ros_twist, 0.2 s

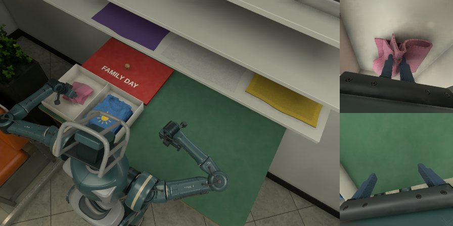R 343 -173 180, 9 3 -100, -8 -100 -3, 101. L 336 527 61, 37 1 -93, -1 100 1, 17. Base. Camera -132 -388 1420, 44 22 -87, 53 -85 5

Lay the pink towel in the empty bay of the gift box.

right_twist: {linear: {x: 0.000, y: 0.000, z: 0.000}, angular: {x: 0.00, y: 0.00, z: 0.00}}
right_gripper: {position: 0.101}
left_twist: {linear: {x: 0.010, y: 0.006, z: 0.041}, angular: {x: 0.00, y: -0.22, z: 0.00}}
left_gripper: {position: 0.009}
cmd_vel: {linear: {x: 0.000, y: 0.000}, angular: {z: 0.00}}
